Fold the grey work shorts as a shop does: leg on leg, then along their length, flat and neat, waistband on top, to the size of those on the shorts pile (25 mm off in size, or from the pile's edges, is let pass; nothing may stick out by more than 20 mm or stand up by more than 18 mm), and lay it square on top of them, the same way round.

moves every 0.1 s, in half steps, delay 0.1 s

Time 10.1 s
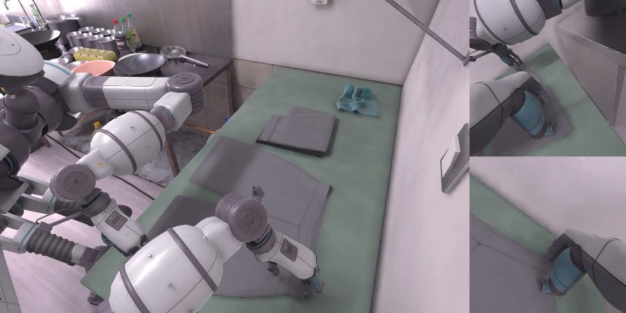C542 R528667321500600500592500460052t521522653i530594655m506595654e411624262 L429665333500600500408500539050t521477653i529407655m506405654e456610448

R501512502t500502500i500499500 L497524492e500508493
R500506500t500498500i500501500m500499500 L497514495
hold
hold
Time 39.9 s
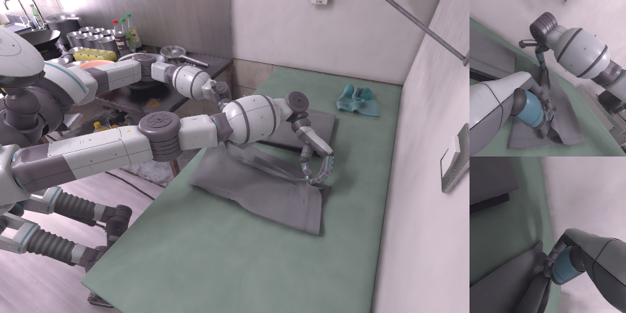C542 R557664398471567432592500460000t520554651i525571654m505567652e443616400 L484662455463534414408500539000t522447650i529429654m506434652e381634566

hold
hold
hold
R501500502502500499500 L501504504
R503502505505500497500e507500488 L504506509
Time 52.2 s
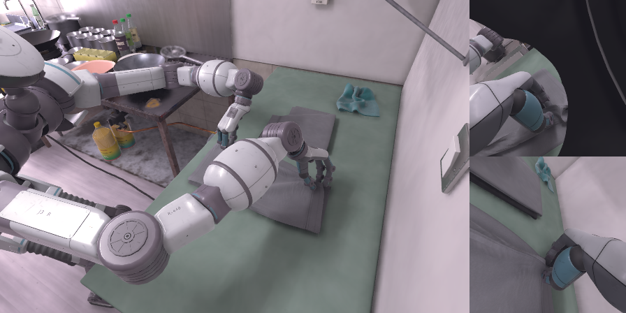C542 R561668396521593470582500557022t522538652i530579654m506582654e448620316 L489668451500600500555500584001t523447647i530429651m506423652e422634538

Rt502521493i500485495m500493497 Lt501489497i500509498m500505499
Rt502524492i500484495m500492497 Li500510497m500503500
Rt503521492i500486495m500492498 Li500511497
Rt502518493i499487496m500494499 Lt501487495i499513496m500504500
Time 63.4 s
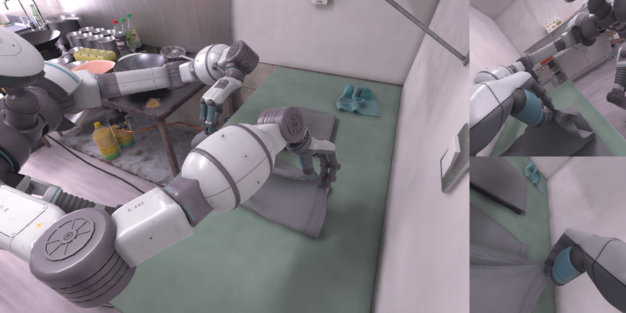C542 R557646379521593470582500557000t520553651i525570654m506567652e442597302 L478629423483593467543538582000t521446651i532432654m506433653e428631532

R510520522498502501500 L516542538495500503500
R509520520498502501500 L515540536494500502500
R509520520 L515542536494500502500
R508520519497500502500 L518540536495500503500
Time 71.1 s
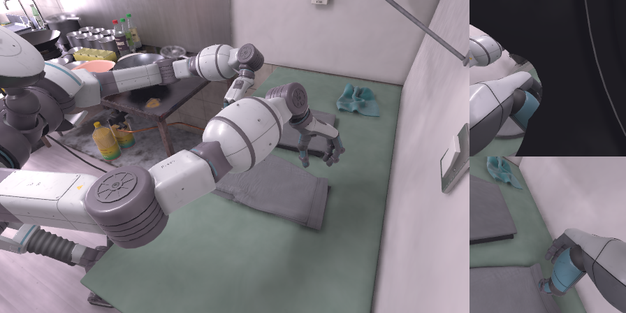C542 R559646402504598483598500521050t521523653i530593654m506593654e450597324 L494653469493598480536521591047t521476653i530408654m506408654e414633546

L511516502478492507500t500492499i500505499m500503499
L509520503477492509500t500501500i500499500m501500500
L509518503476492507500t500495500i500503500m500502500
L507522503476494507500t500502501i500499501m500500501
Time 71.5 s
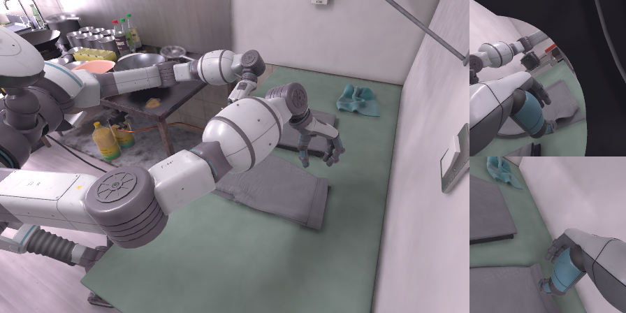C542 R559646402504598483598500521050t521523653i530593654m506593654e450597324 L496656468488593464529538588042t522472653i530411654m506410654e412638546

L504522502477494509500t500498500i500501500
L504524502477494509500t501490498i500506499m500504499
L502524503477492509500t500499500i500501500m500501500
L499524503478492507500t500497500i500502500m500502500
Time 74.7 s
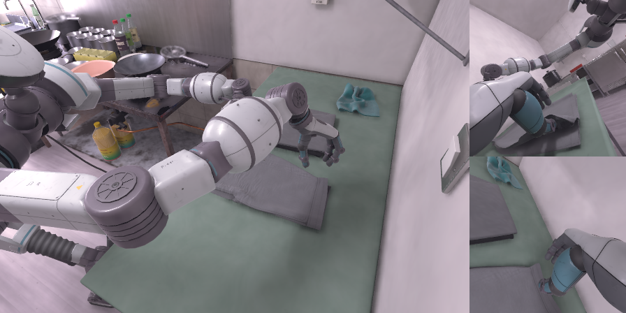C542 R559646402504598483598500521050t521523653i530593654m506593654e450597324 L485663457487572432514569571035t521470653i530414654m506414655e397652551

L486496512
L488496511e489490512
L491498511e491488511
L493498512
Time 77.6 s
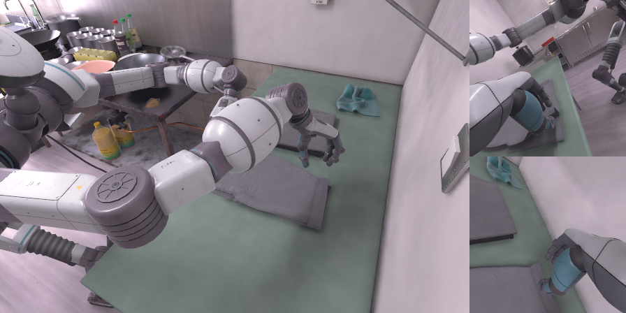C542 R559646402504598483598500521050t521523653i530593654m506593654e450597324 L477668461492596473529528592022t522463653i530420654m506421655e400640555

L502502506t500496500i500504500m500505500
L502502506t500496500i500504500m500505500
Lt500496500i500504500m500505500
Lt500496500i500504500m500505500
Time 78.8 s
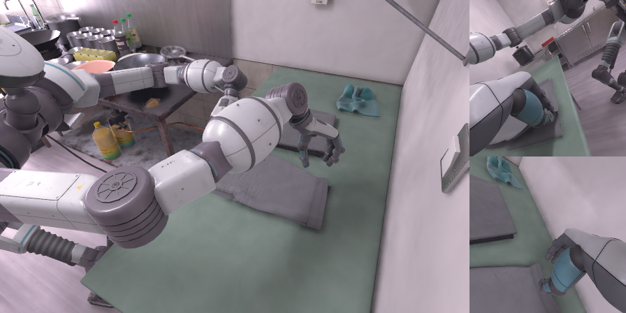C542 R559646402504598483598500521050t521523653i530593654m506593654e450597324 L478668462492596473529528592000t521454655i530434656m506436656e400640555

Lt501484495i499510496m500507496
Lt501483495i499511496
Lm501506497
hold
L501500502
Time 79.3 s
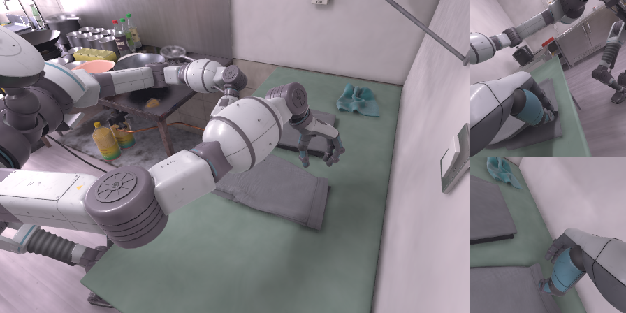C542 R559646402504598483598500521050t521523653i530593654m506593654e450597324 L478668462492596473529528592000t522452654i530433656m505438655e400640555

L501500504498500501500
L501500509494498502500
L503500512491498504500
L503502515488498503500
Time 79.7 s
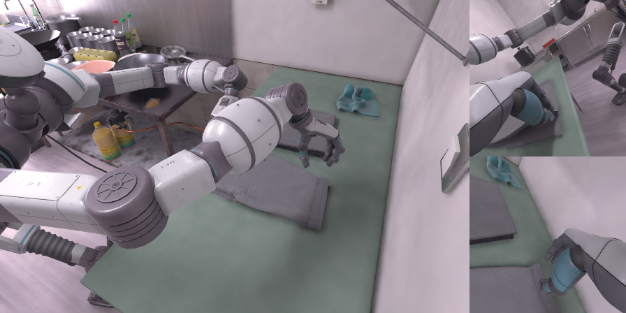C542 R559646401504598483598500521050t521523653i530593654m506593654e450597324 L478668463491595471528531591000t522452654i530433656m505438655e399640555

L503502515486500505500
L504502519483500504500
L505500518482498505500
L505502518482498505500
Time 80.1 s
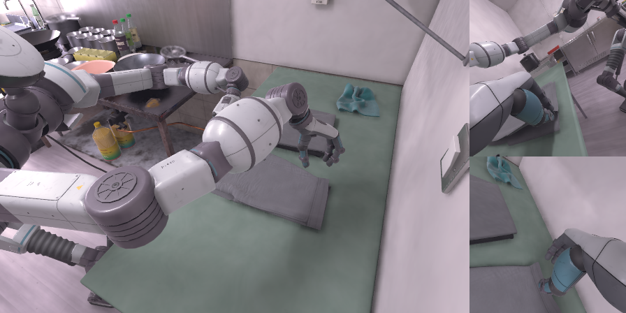C542 R559646402504598483598500521050t521523653i530593654m506593654e450597324 L479668466489591461526541587000t522452654i530433656m505437655e397642556

L505504518482498505500e489510502
L505504518482498505500e489510502
L505506518483498507500e493510500
L504506517485500506500
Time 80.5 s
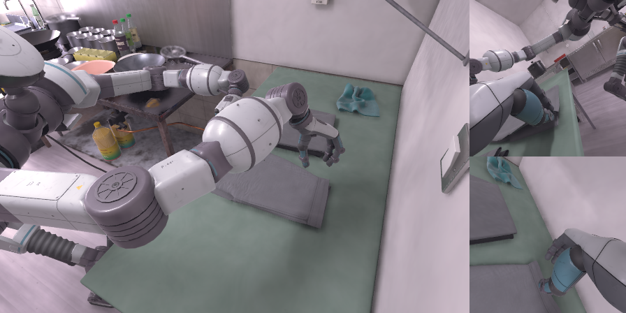C542 R559646402504598483598500521050t521523653i530593654m506593654e450597324 L480668470485584448523554581000t522452654i530433656m505437656e395645556

L505508514486500505500
L502508511486498505500
L501506509488498503500
L501504509491500501500
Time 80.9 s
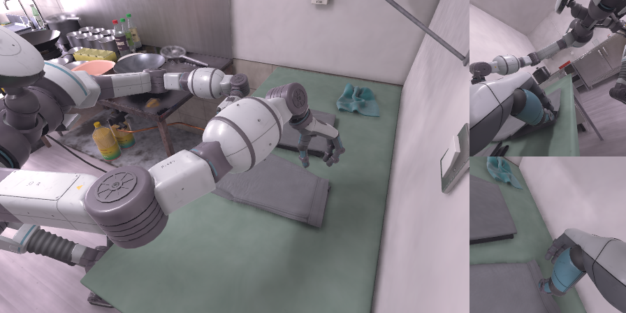C542 R559646402504598483598500521050t521523653i530593654m506593654e450596324 L480670472483578440520563575000t522452654i530433656m505437656e394648555

L502504506496500501500
hold
hold
hold
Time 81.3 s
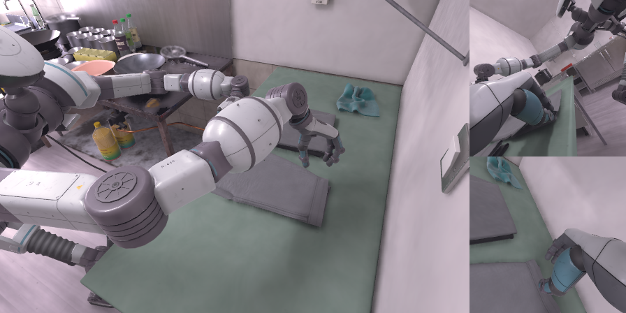C542 R559646402504598483598500521050t521523653i530593654m506593654e450596324 L480670472483577438520564574000t522452654i530433656m505437656e394649555

hold
R493500500500504500500i500501500m500501500 L500498500t501486495i499511496m501505497
R484500501503506501500t501499500m500502500 L501496502t500490497i500508497m501503498
R476500500503506501500t501498500i500502500m500502500 L502494503t500498499i500501499m500496499
R473502499503508501500 Lt500497499i500502499m500498499
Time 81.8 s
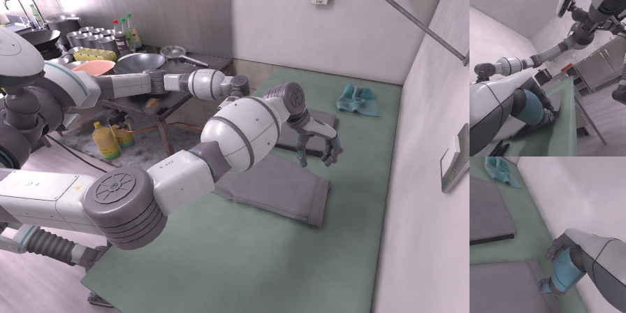C542 R556646402503599484598500518052t521522653i530594654m506594655e449596322 L481669473483577438520564574000t522452654i530433656m506436656e394649555

R470502501503510501500t500497500i500503500m500503500 L499496503t500500499i499499499m500495499
R468504503503510501500t500498500i500502500m500501500 L501496504t500498499i500501498m500499499
R465504502504510499500t500496500i500504500m500504500 L501494504t500501499i500498498m500495499
R464508500504512499500t500499500i500501500m500501500 L502494503t500500499i500499498m500498499
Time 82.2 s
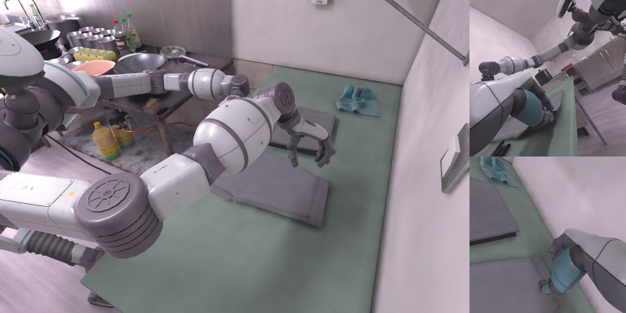C542 R551647402502599486599499512056t521520653i530596654m506596655e448596319 L481669473483577438520564574000t521453654i530432655m506432655e394648555

R461510500504512499500t500496500i500504500m500504500 L505490511504498499500t500504499i500496499m500494499
R461512500504514502500t500499500i500501500m500501500 L509488520509498499500m500498500
R461512500504514502500t500495500i500504500m500504500 L512482528512496497500t501507500i500493500m500496501
R463514503506514501500t500499500i500501500m500501500 L514480527514494495500i499494500
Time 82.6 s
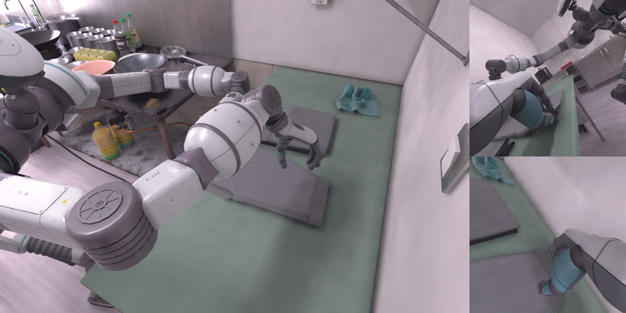C542 R543649402501599489600499502062t521517653i530599654m506599655e447596314 L482667476484579441520561577008t521456653i530427653m506427654e394647556

R464516500506514501500t500496500i500504500m500504500 L511474519515492497500t501508500i499491500m500494500
R466516499506516501500t500499500i500501500m500501500 L506472505516488499500t500503500i500497501m500496500e491468516
R467518498506516501500t500496500i500504500m500504500 L503472498516486499500t500505500i501497501m500494500e486466519
R470520499506514501500t500499500i500501500m500501500 L503468498516482499500
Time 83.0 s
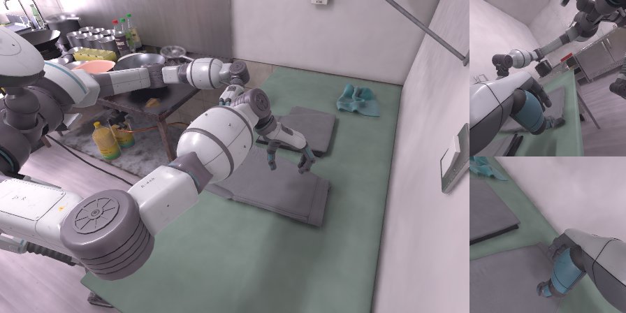C542 R536652402500600493600499491068t521514653i530602654m506602655e446598310 L484662479490585449515552584022t522463653i529420654m506422654e393642558

R473520499503514501500t500496500i500504500m500504500 L505468497517482500500t500506500i500495500m500494500
R476520500503514501500t500499500i500501500m500501500 L508466497519480499500t500502500i500498500m500498500
R476522500503514501500t500496500i500504500m500504500 L509468496519482499500t500504500i500496500m500496500
R479526497504512499500t500499500i500501500m500501500 L509468496519482499500m500498500
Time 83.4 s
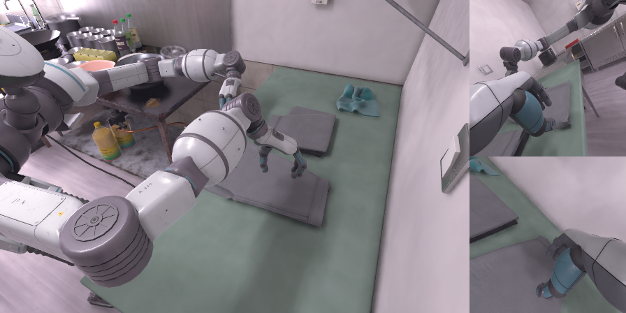C542 R530657402500600496598500482074t521511653i530605654m506605655e445600308 L486656479496591459504541591030t522467653i530417654m506417655e391636561

R483526500503510498500t500496500i500504500m500504500 L510468493517482500500t500505500i500495500m500495500
R484528498502508499500t500499500i500501500m500501500 L510470493516482499500t500502501i500498500m500498500
R486528500502508499500t500496500i500504500m500504500 L512472492516482499500t500505501i500496500m500496500
R488530501502508499500t500499500i500501500m500501500 L512476492516484499500t500502500i500499500m500498500
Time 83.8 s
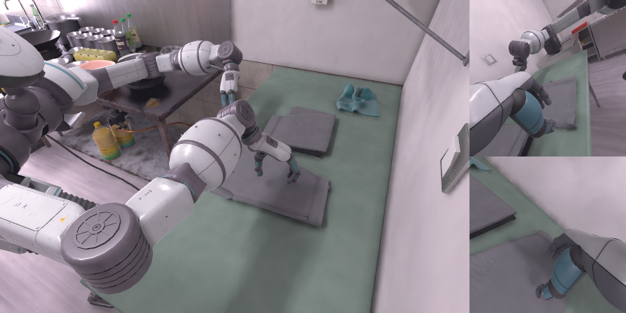C542 R526662402501600498597499475079t521508653i530608654m506608655e445602307 L488650478500596471492529595037t521471653i530413654m506413655e391631562

R492528498502506499500t500495500i500504500m500504500 L509476492513486498500t500505500i500495500m500495500
R492526498500506500500t500499500i500501500m500501500e500506500 L510480493511488498500t500501500i500499500m500499500
R494522499500504500500t500496500i500503500m500504500e500502500 L508484494509490499500t500504500i500496500m500497500
R494516502502504499500 L507488495507492500500m500498500
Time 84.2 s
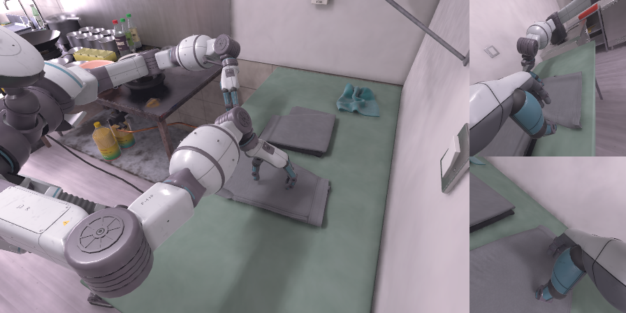C542 R524668401501600499595499470085t521505653i530611655m505611655e445605307 L490645477503598480483520596045t521475653i530409654m505409655e392627562

R497510499 L503492498
L502498499502498499500
hold
L500500500
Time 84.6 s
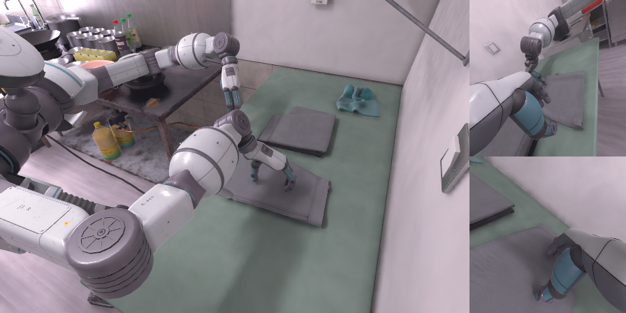C542 R524669402502600500595498469089t521503653i530612655m505613655e445606306 L491644477504598483480518596049t521477653i530407654m505407655e393626562

hold
R500504500
R500508500
R500510500
R501508502
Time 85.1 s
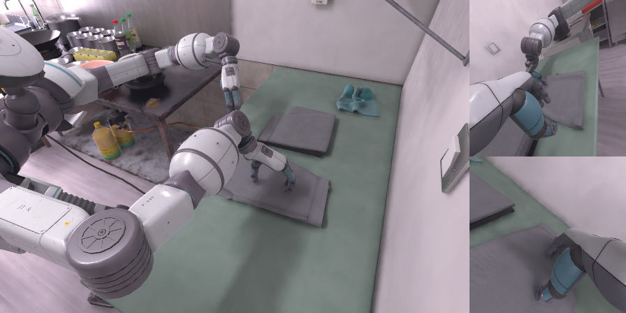C542 R524670402502600500595498469090t521503653i530612655m505614655e445606306 L491644477504598483480518596049t521477653i530407654m505407655e393626562

R500506500
hold
hold
hold
R500502500
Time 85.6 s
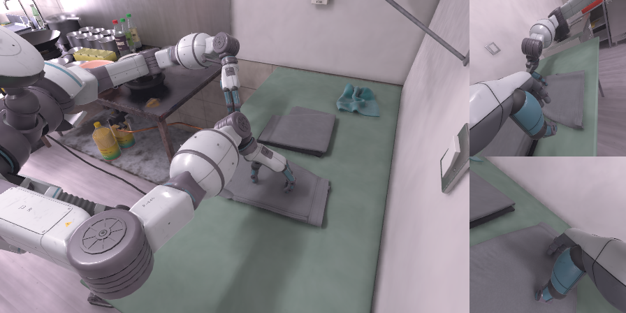C542 R524671402502600500595498469090t521503653i530612655m505614655e445607307 L491644477504598483480518596049t521477653i530407654m505407655e393626562

R500504500
R499504496
R499502491
R498500489
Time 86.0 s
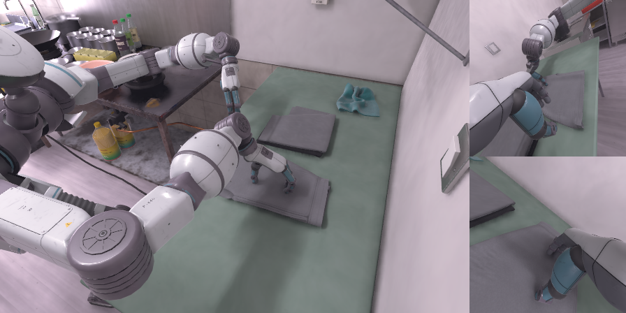C542 R524672401502600500595498469090t521503653i530612655m506614655e445607306 L491644477504598483480518596049t521477653i530407654m505407655e393626562

R498500489
R498500489
R498500489
R500500493
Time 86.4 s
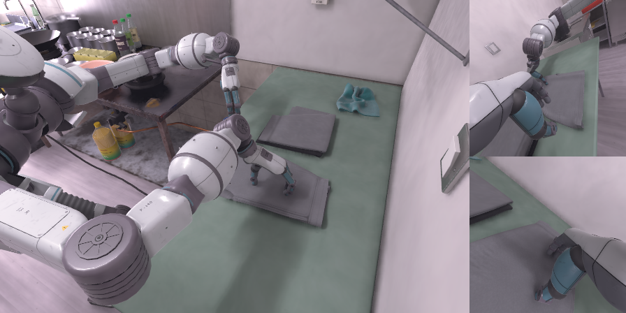C542 R523672399502600500595498469090t521503653i530612655m506614655e444607304 L491644477504598483480518596049t521477653i530407654m505407655e393626562

hold
Rt500499500
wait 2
R500504500
Rt500501500
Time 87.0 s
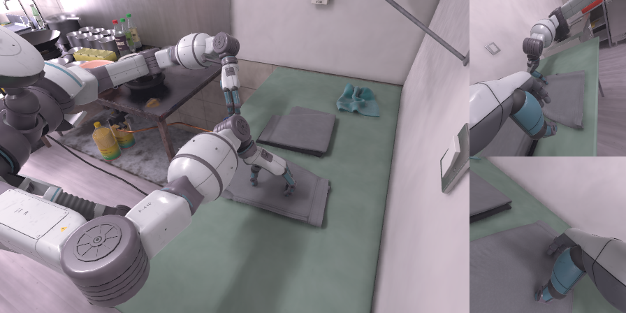C542 R524672398502600500595498469090t521502653i530612655m506614655e443607304 L491644477504598483480518596049t521477653i530407654m505407655e393626562

R498504497
R497502492
R497502488
R498502487
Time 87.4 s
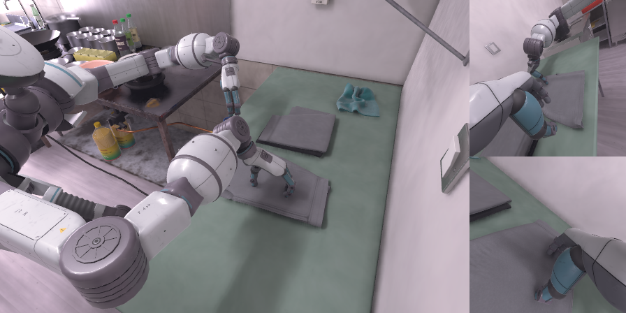C542 R523672397502600500595498469090t522503653i530613655m506614654e443607303 L491644477504598483480518596049t521477653i530407654m505407655e393626562

R498502487m500499500
R498502487
Rt499500500
hold
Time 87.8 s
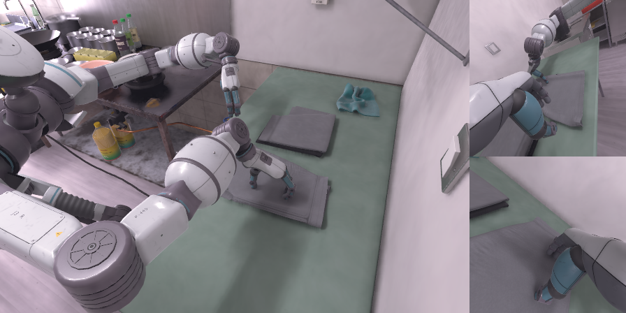C542 R523672395502600500595499469090t522503653i530613655m506613654e442607301 L491644477504598483480518596049t521477653i530407654m505407655e393626562

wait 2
R496494501498502501500t499501500
R492486503497504502500i500499500
R490478507496506501500t499502500m500499500
R488476508496506501500i500498500m500498500
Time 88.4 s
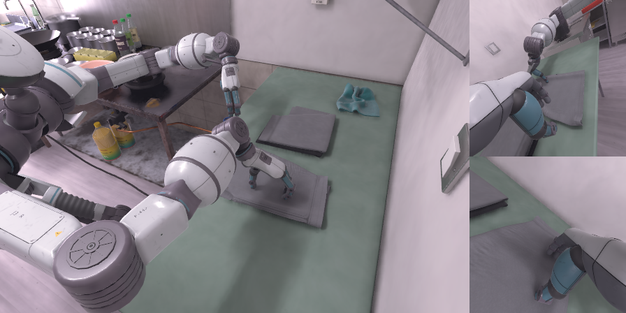C542 R522671395501600499595499467089t521503653i530612655m506613654e442606301 L491644477504598483480518596049t521477653i530407654m505407655e393626562

R484478508496506501500t500506500i500496500
R480486509496506501500t500501500i500498500
R475494510496506501500t500503500i500498500m500499500
R471498510495508503500t501500500m500498500
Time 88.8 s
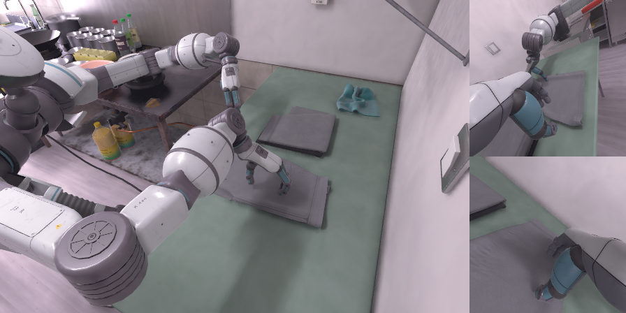C542 R519667396500600496593498463083t521507653i530609654m506611654e443604304 L491644477504598483480518596049t521477653i530407654m505407655e393626562

R466498511495508503500t500501500
R459498511495508503500t500501500
R454498510494508502500m500498500
R451498509492510503500t500502500i500498500
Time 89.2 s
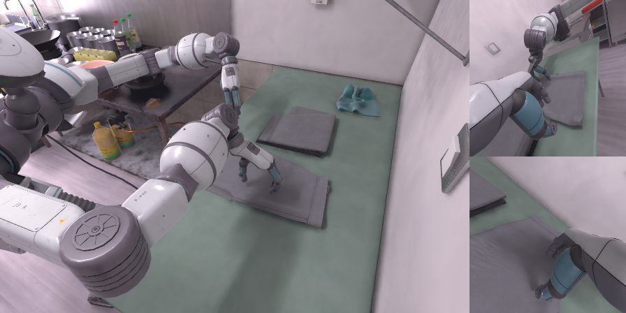C542 R512666398499600493591498458082t522507653i530609654m506610655e444603306 L491644477504598483480518596049t521477653i530407654m505407655e393626562

R446498510493510505500t500503500m500499500
R445500511493508505500t500507500i500495500m500498500e505474518
R444500509493508505500t500501500i500499500m500499500e504454519
R444496509493510505500t500505500i500496500m500497500e503444522
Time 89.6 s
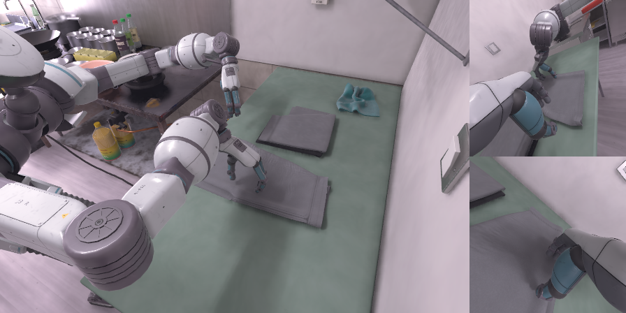C542 R501666400496599489588498453077t522510653i530607654m506608655e445601309 L491644477504598483480518596049t521477653i530407654m505407655e393626562

R445498508495510503500t500499500i499500500e501444523 Le501490502
R447500507495508503500i500499500e501446526
R451500507493508505500t500499500m500498500e500444529
R454498507493508505500i500499500e499446534
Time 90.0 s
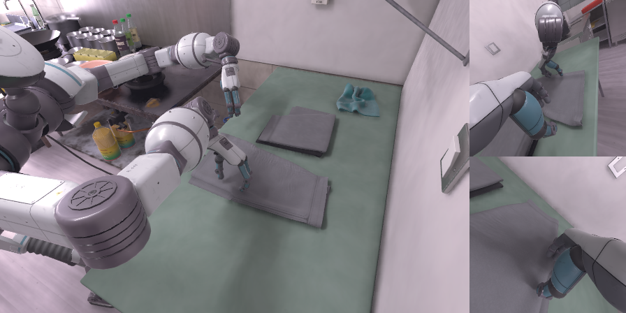C542 R489666401494599486585497447072t522512653i530604654m506605655e445589313 L491644477504598483480518596049t521477653i530407654m505407655e393625563

R461498510495508503500t500503500i500498500m500499500e499444537
R465500509495508503500t500501500i500499500m500499500e496444534
R468506507e495450532
R475512505e495458528
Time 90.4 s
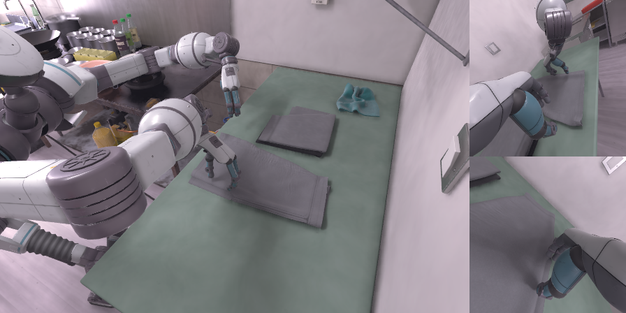C542 R481666403491598482582497442070t522513653i530603654m506604655e445578320 L491644477504598483480518596049t521477653i530407654m505407655e393625563

R479518505e497474521
R483524504e503500512
R492524503
R498520501
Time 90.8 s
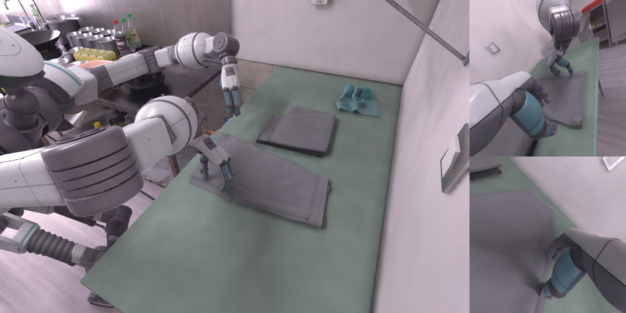C542 R476669403491598482581497442070t522513653i530603654m506604655e445573324 L491644477504598483480518596049t521477653i530407654m505407655e393625563

R500512500
R499504498500502500500
R498502494
R496502491t500499500
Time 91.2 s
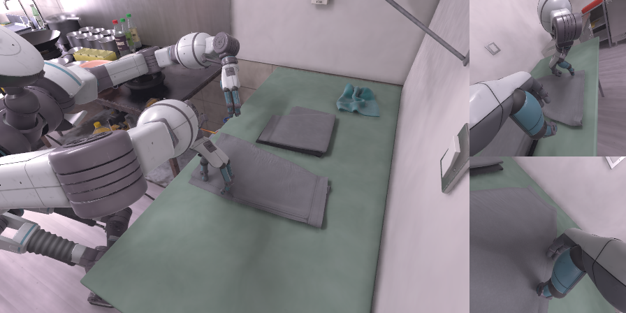C542 R476672404490598482581497441070t522513653i530603654m506604655e445575324 L491644477504598483480518596049t521477653i530407654m505407655e393624563

R497502488
R495502486t499499500
R495502486
R495502486
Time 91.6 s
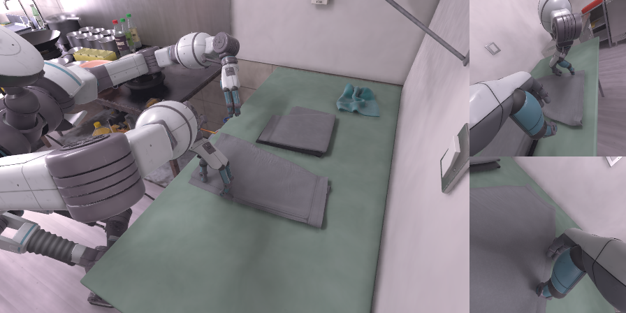C542 R475672401490598482581497441071t522512653i530603654m506604655e445575322 L491644477504598483480518596049t521477653i530407654m505407655e393624563

R497502488
R497500488t498501500
R497500488
R495502486
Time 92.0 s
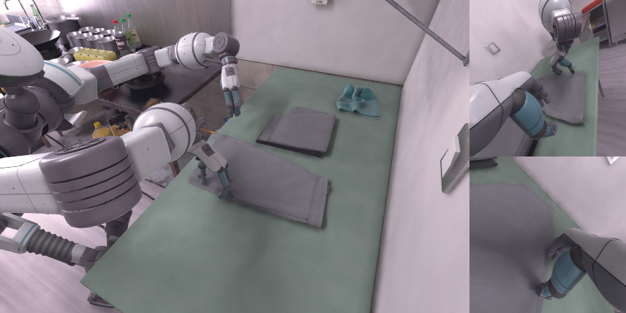C542 R474672399490598482581497441071t522512653i530603654m506604655e444575320 L491644477504598483480518596049t521477653i530407654m505407655e393624563

R495502489
R495500489
hold
hold
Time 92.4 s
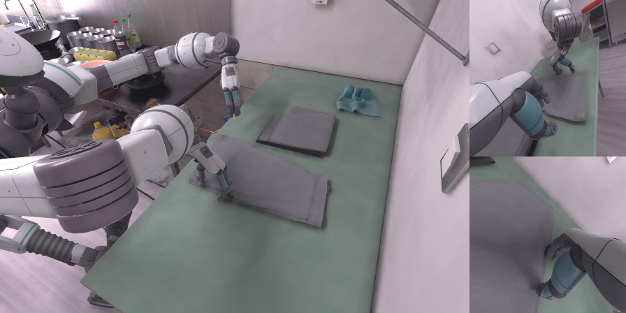C542 R473672397490598482581497441070t521513653i530603654m506604655e443574318 L491644477504598483480518596049t521477653i530407654m505407655e393624563

hold
R502488499500496500500t501501500i500499500
R503476498500494500500m500499500
R505466497501494502500t501504500i500497500m500498500
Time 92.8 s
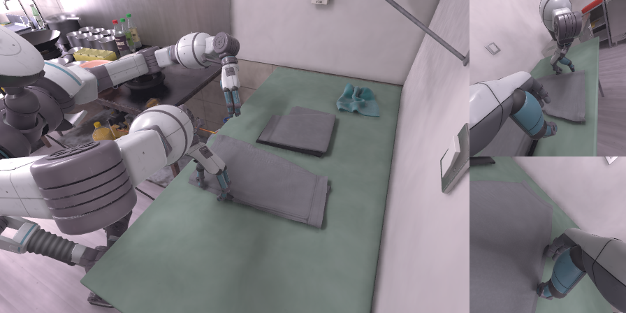C542 R473671396491598482582497442070t521513653i530603654m506604655e443574317 L491644477504598483480518596049t521477653i530407654m505407655e393624563

R506466498501494502500t501508500i500495500m500497500
R509466496501492502500t500501500i500499500m500499500
R511468495500490500500t500499500m500499500
R514474495498488501500
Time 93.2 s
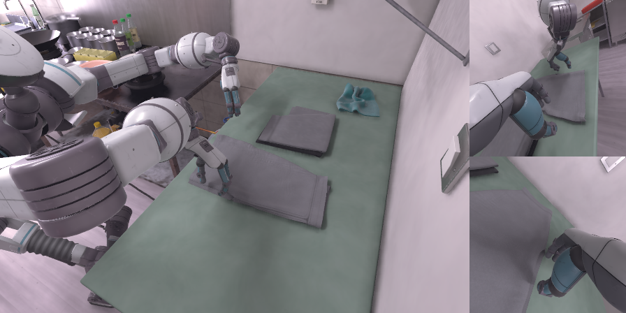C542 R475664396490598482585498447063t522517653i530600655m506601655e441570314 L491644477504598483480518596049t521477653i530407654m505407655e393624563

R517478496498486501500t500499500i499500500m500499500e489482491
R524480496498484501500i500499500e488480489
R531480496498482501500t500501500m500499500e489486488
R541482496498480501500m500499500 L496498491500496500500
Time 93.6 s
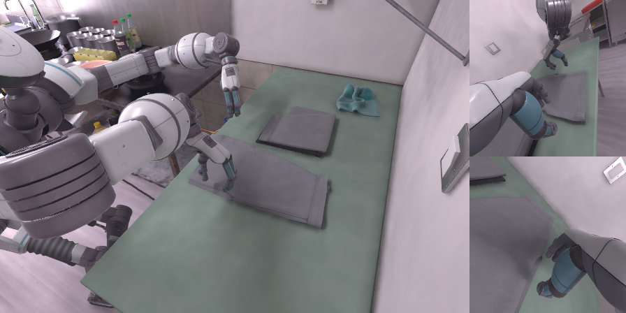C542 R479659395492598479590498456065t521515653i530600654m506601655e439567312 L491644477504598483480518596049t521477653i530407654m505407655e393625563

R547482497498480501500i500499500m500498500 L491500480501494502500
R555482499496480501500t500503500i500498500 L489502469501492502500
R562482502496480501500t500501500i500499500 L489502466500490500500
R567484503497478499500t500503500i500498500m500499500 L487502463500488500500
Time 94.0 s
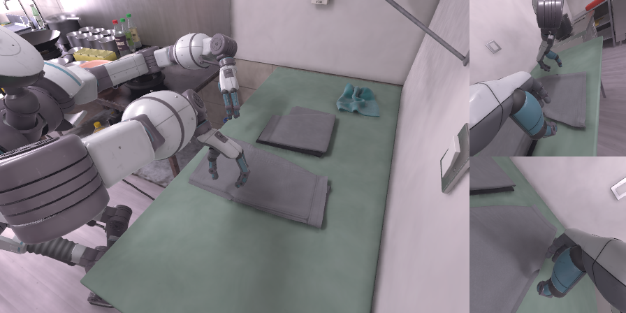C542 R491655394494597475596499471061t522517653i530599655m506599655e437566310 L489644472504599484475517595049t521477653i530407654m505407655e392625563

R573484504498476501500t500507500i500496500m500497500 L485502460500486500500
R577486503498476501500t500501500i500499500m500499500 L483502454500484500500
R581488505497478499500t500504500i500497500m500497500e506506508 L481502450500484500500
R582490507497476499500t500498500i500501500m500500499e506504513 L481504447500484500500
